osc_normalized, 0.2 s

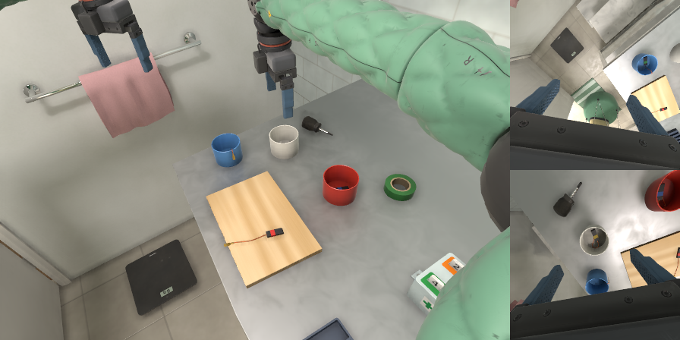R 930 -25 161, 0 0 -100, -79 -62 0, 110. L 825 284 270, 0 0 -100, 0 -100 0, 110. Camera 374 -254 542, 61 35 -71, 40 -91 -12

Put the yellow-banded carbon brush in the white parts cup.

[-0.001, 0.006, 0.049, 0.000, 0.000, 0.000, -1.00, 0.002, 0.000, -0.001, 0.000, 0.000, 0.000, -1.00]
